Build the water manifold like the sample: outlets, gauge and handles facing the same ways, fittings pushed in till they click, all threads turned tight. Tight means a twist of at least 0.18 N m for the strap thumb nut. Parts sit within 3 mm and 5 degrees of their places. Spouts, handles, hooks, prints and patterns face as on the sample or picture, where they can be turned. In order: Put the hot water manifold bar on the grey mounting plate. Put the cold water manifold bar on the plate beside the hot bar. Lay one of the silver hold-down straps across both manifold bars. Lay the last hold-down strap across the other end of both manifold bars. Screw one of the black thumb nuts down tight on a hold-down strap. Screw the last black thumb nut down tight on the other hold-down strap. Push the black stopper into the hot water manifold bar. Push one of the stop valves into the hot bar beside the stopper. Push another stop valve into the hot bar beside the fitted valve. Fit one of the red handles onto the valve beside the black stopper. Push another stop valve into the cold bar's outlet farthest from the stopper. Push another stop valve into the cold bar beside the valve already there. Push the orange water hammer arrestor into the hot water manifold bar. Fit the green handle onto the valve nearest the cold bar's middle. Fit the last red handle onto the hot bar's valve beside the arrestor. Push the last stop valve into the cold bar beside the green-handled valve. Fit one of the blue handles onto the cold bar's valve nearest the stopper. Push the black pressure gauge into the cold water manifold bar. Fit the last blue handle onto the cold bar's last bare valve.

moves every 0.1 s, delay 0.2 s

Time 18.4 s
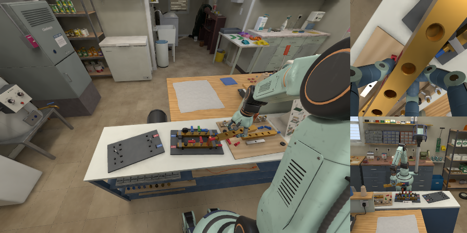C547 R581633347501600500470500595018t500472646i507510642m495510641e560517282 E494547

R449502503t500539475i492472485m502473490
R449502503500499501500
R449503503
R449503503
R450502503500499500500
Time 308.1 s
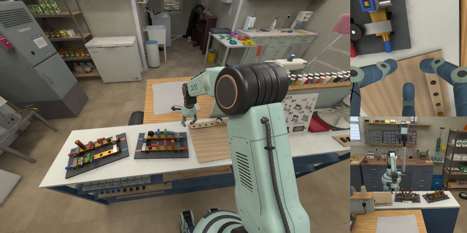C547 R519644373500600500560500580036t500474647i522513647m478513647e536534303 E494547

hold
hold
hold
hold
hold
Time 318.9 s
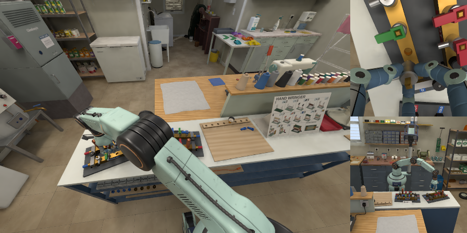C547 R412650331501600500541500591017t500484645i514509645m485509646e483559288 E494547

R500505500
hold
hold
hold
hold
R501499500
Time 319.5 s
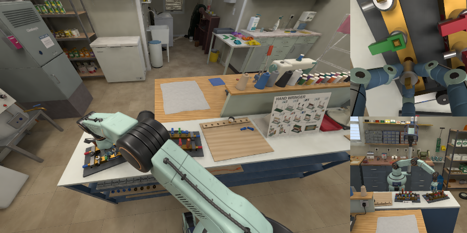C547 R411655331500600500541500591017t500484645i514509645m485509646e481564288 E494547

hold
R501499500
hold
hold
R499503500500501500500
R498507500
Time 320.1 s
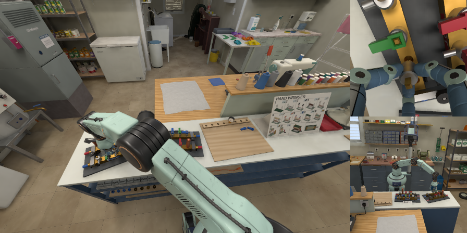C547 R412655331500600500541500591017t500484645i514509645m485509646e481563288 E494547

R499509500
R500509500
R500509500
R500510500
R500510500
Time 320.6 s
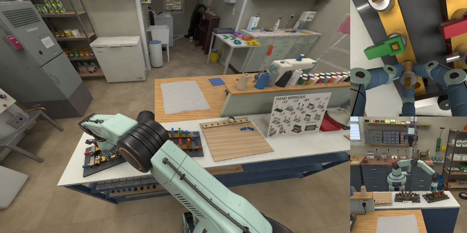C547 R411659331500600500542500591017t500484645i514509645m485509646e480565289 E494547

R501511500
R501515500
R500518500m538479467
R500518500
R500516500
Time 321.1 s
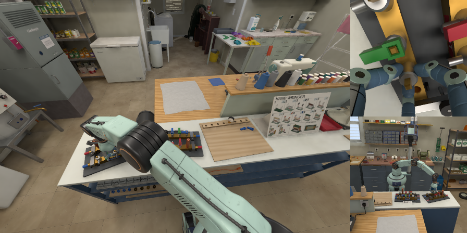C547 R411661331500600501542500591017t500484645i514508645m485508645e479567289 E494547

R500510500
R500504500
R500501500
R500499500
R500498500
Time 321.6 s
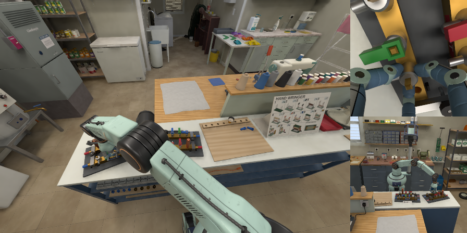C547 R411661331500600500542500591017t500484645i514509645m485509645e480567289 E494547

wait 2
R500499500t500517492i480488487m522487487
Rt500500499i499500500m501500500
Rt500498500i502501500m499501500
Rt500496500i503502500m497502500
Rt500495500i505503500m495503500
Rt500494501i506503501m495503500
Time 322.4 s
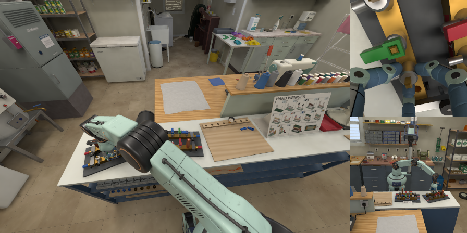C547 R411661331500600500542500591020t500482646i515509646m484509646e480566289 E494547

Rt500496501
Rm498501500
Ri501500500
hold
R501494500t500499500
R501482500
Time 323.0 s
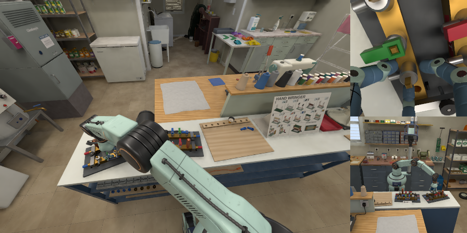C547 R411661331500600500542500591035t500475646i522513647m478513646e480566289 E494547

R504469501
R510461503
R524462506500501500500
R541471509500502500500
R552482511500503500500
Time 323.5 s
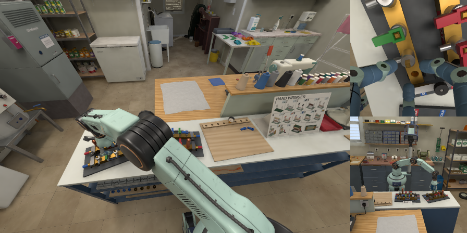C547 R414649331500600500542500591035t500474646i522513646m478513646e483559288 E494547

R558492513500504500500
R561499513499504499500
R561502513499504499500
R561502514500504499500
R560501513500504499500
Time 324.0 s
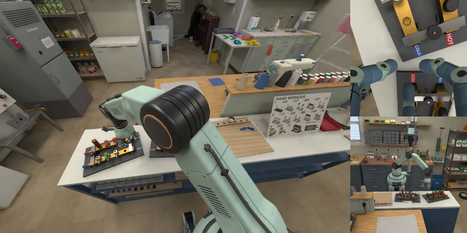C547 R441640337500600500547500588035t500474646i522513646m478513646e502538288 E494547

R561501513500505499500
R560502514500505500500
R560502514500505500500
R560501514500505499500
R560501513500505499500
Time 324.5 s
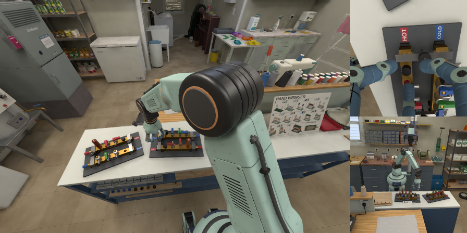C547 R471641344500600500554500584035t500474646i522513646m478513646e519528289 E494547

R561502513500505499500
R560502513500505499500
R560502513500506499500
R560501514500506499500
R560501513500505499500
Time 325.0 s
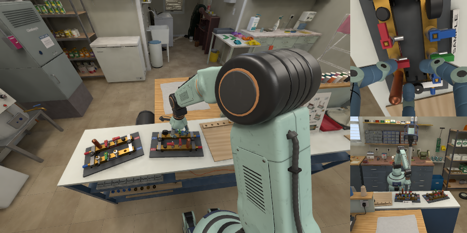C547 R504642351499600500562500579035t500474646i522513646m478513646e534524290 E494547

R560502513500505499500
R561502514500506499500
R560502514500506499500
R560502513500505499500
R559502513501505499500
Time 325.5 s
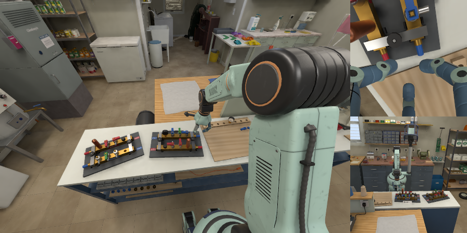C547 R541643359500600500570500571035t500474646i522513646m478513646e547524293 E494547

R560502513501506500500
R559501513500505500500
R560502513500505499500
R561502514500505499500
R561502514500505499500
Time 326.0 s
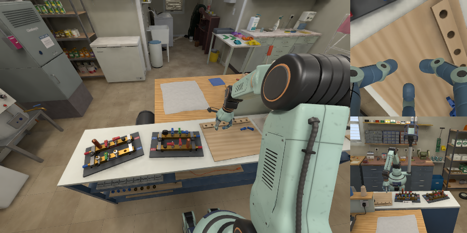C547 R573644366499600500577501564035t500474646i522513646m478513646e560528298 E494547

R561502514500505499500
R560502513500504499500
R560502513501504499500
R560502513501504499500
R560505513500504499500
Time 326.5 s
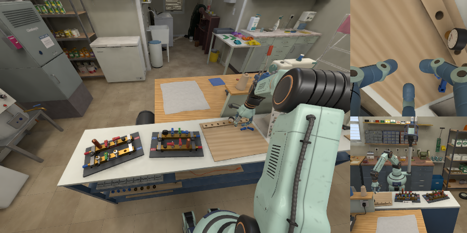C547 R607645373499600500583501556035t500474646i522513646m478513646e576539305 E494547

R559510513500503500500
R548518511501503500500
R534529508
R520533505500501499500
R508530503
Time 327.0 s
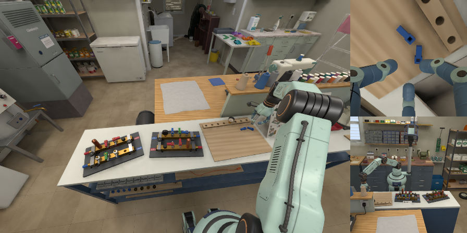C547 R638649379499600500586501551035t500474646i522513646m478513646e593558311 E494547

R502520501
R500509500
hold
hold
hold
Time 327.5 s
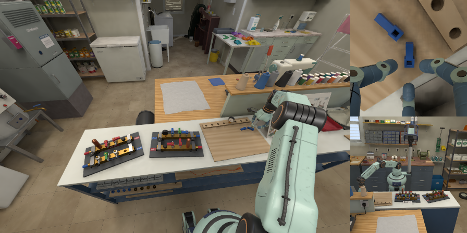C547 R643662381500600500587501550035t500474646i522513646m478513646e598570313 E494547

R499505501
R499511502501501499500
R499516502
R500517500500500500500
R500514500
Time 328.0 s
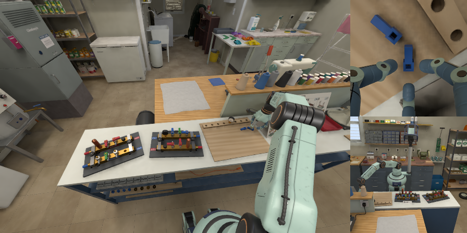C547 R643665381501600501587499549035t500474646i522513646m478513646e598570314 E494547

R500509500
R499505500
hold
hold
hold
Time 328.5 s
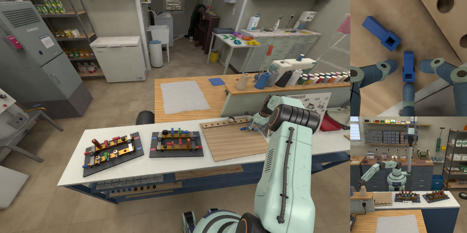C547 R643671381500600500587500549035t500474646i522513646m478513646e598574315 E494547

Rt500512500i490494500m510494500
hold
Rt500512500i490494500m510494500
Rt500502499i497498498m503498498
Rt500504497i493496496m507496496
Ri493496495
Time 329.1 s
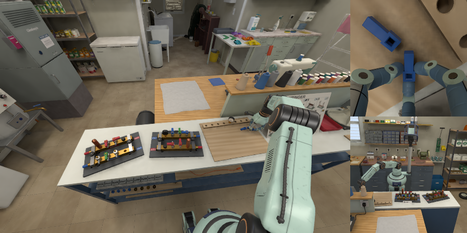C547 R643671381500600500587500549018t500484648i515509648m485509648e598574315 E494547

R500493500m506497497
R499481500i494497497
R493471498500499500500
R482465495500497500500
R467468493500494500500
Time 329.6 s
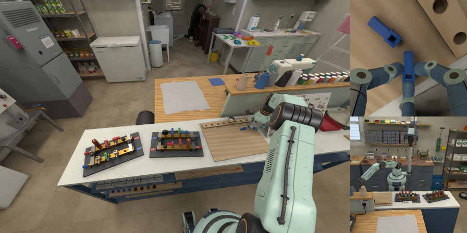C547 R643666381500600501587499549017t500484646i514508646m485508646e598572314 E494547

R452478490499490500500
R443487487499487500500
R439491486499485500500
R439492486499484501500
R440492486500483501500
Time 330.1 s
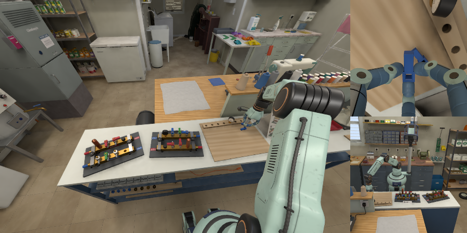C547 R620653376501600501577499564017t500484646i514508646m485508646e585550310 E494547

R440492486500482501500
R440493486499482500500
R439493487499481500500
R440493487500480501500
R441493487499480501500
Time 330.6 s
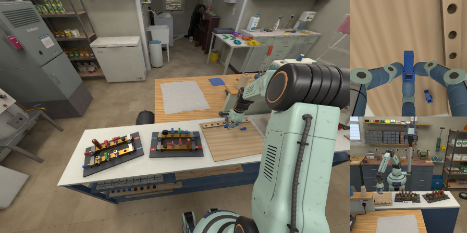C547 R586649368501600501552499585017t500484646i514508646m485508646e567534303 E494547

R440492487499479501500i495496498m506497497
R439492487500479501500
R440493486500479501500
R441493486499479500500
R439493487499478500500
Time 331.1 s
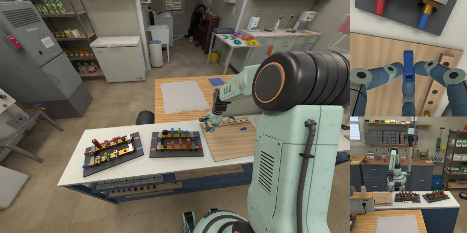C547 R553645361501600501515499599017t500484646i515508646m486508646e553526296 E494547

R439493487500477501500
R440492487500477501500
R440493486499478501500
R440493486499478501500
R440493487500478500500
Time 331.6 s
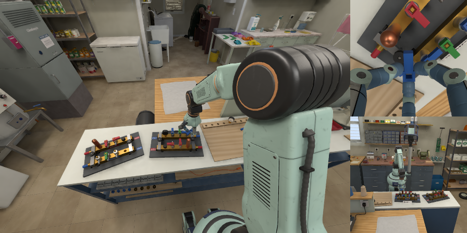C547 R520641354501600501473500596017t500484646i515508647m486508646e540523290 E494547

R440493487500479500500
R440493487500479501500
R440493487499479501500
R439493486499479501500t500505498i494497497m504496498
R439494486500480501500
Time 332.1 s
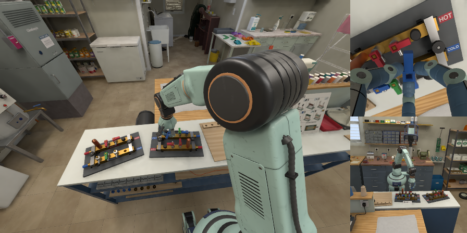C547 R487637347501600501437500578017t500484646i515508647m486508646e527524288 E494547

R440493486500480501500
R441493487500481500500
R440493487500482500500
R439493486500483501500
R440494486500484501500i495496497m506498497
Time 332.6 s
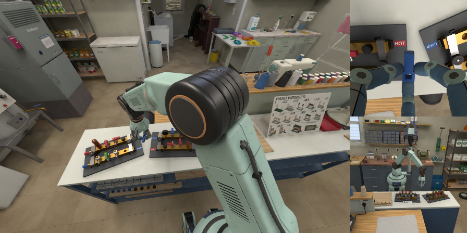C547 R454633339501600501413501549017t500484646i514508646m485508646e512530287 E494547

R440494487500484501500
R442501487500485501500
R446514488500487500500
R458527491500490500500
R475537495500495501500
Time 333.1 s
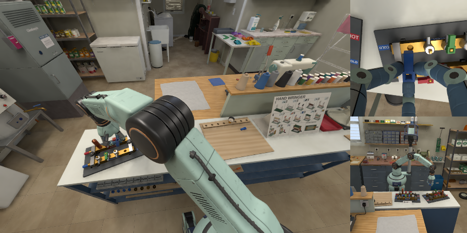C547 R421632332501600501402501521017t500484646i515508646m486508646e493544286 E494547

R490539498500498501500
R498533500
R500522500
R500509500
Rm504496498
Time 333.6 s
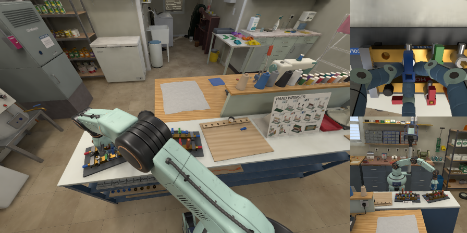C547 R412650330501600500401501513017t500484646i515508646m486508646e482560287 E494547

hold
hold
R500501502498501500500
R500502502497502500500
R500503502498502500500
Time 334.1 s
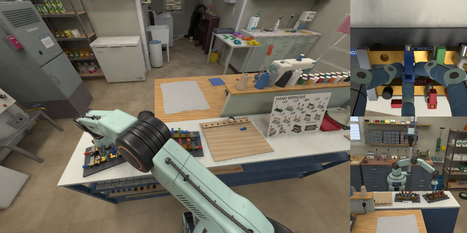C547 R412651330501600500401501513017t500484646i515508646m485508646e482561287 E494547

R500505501
R500508500
R500508500
R500505500m505498498
R500504500
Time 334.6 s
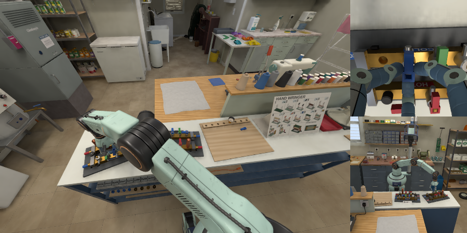C547 R412653331501600498401501516017t500484646i514508646m485508646e481563289 E494547

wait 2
Rt500502499i497498499m503499499
Rt500501500i499500500m500500501
Rt500498500i502501500m498501500
Rt500497500i503502500m497502500
hold
Rt500498500
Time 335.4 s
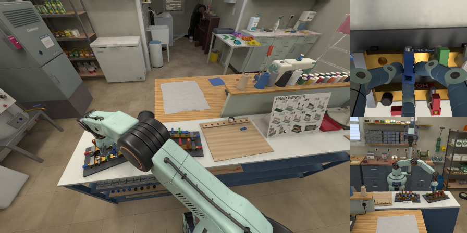C547 R412654331501600498401501516019t500483646i515509646m484508647e481564289 E494547

Rt500498500
Rm499501500
R500497500
R500492500501499501500i501501501
R500488500502499501500
R500487500502499501500
R499490501t500499500
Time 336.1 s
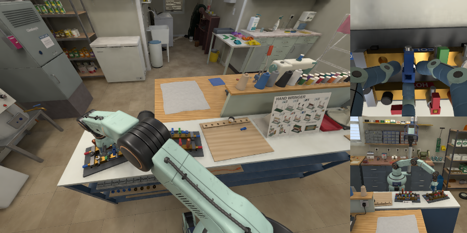C547 R412654331500600498401501515026t500479646i518510646m482510646e482563288 E494547

hold
hold
hold
hold
Rt500504501i495497500m503498501
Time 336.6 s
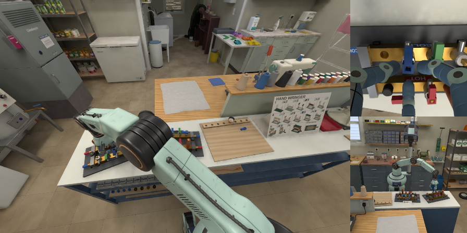C547 R411649331499600500401499514027t500478646i519511647m481511646e482560288 E494547

hold
Rt500505500m504498500
Rt500506500i495497500m505497500
Rt500506500i495497500m505497500
Rt500505500i495497500m505497500
Rt500506500i495497500m505497500
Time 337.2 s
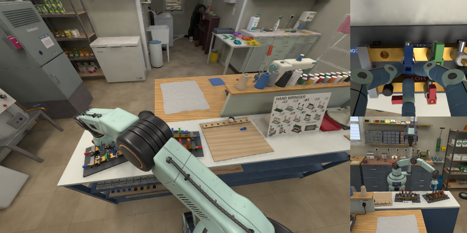C547 R411649331499600500401499514017t500484647i514508647m485508647e482560288 E494547

Rt500506500i495497500m505497500
Rt500506500i495497500m505497500
Rt500505499i496497499m506497499
Rt500510495i488493493m512493493
Rt500506497i493496496m507496496
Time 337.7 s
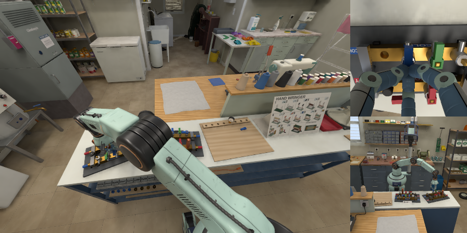C547 R411649331499600500401499514000t500492648i507504648m492504648e482560288 E494547

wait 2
R500503500
R501508500
R501511500
R501514500500499499500t500510494i487492492m512493492
R500516500t500523486i473484478m527484478
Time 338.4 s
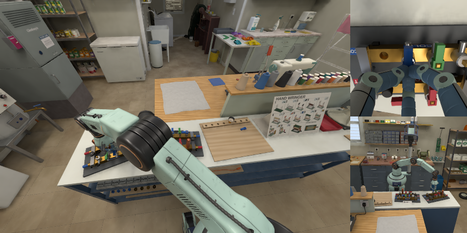C547 R411650331499600500401499514000t500493647i506504647m493504647e482560288 E494547

R500516500t500532475i462478460m537478461
R501516500t500533474i462478459m538478459
R500516501500500499500t500530477i464478464m535479464
R500516501t500526481i468480470m532481470
Rt500522485i472483476m528484476
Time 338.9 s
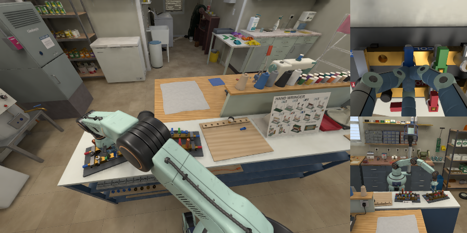C547 R411653331499600500401499513000t500495646i505504646m495503646e481562289 E494547

R500511501t500519488i476485481m524486481
R500504501t500515491i480488486m519489486
R500496501t500511495i485490491m515491491
R500488501t500507497i491494495m509494495
R500485500t500507497i491494495m508495495
Rt500508496i490493494m510494494
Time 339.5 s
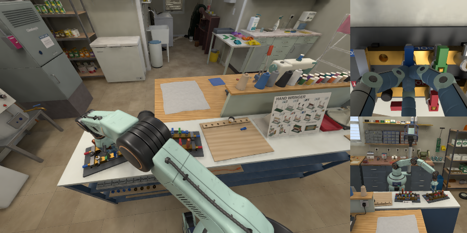C547 R412652331500600500401500513000t500494646i505504647m494504647e482562288 E494547

Rt500509495i488493493m511494493
Rt500510494i487492492m512493492
R500500500t500511494i486491491m513492491
R503494501t500508495i489493492m511494493
R507485503500501500500t500497498i500499497m500500497
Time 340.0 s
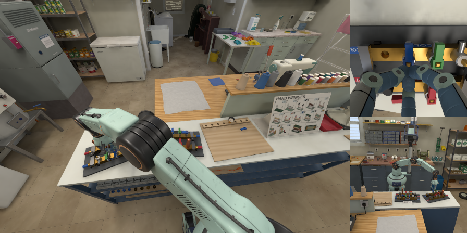C547 R412649331500600500401500513000t500494647i506504647m494504647e482560287 E494547

R519484507500504500500t500484499i513507499m487508499
R534491511500507500500t500480500i517510500m483510500
R546498516500510500500
R555500519500512500500t500492501i509505501m492505501
R559500520500514500500t500498500
